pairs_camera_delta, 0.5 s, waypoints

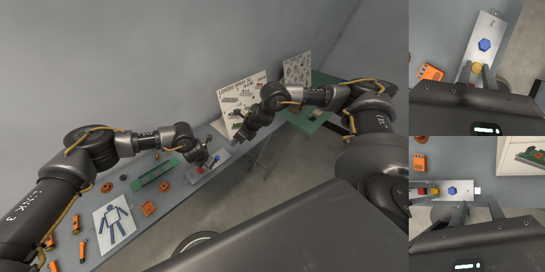R 156 25 675, -24 49 84, 64 -57 52, 46. L 25 128 681, 30 36 88, 73 51 -46, 25. Base. Camera 631, 0 -67 -74

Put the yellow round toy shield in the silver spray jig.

R: position x=+0 y=+0 z=+0 | L: position x=+0 y=+7 z=+7 rotation rx=-0.3 ry=+0.0 rz=+0.0 grip=+11
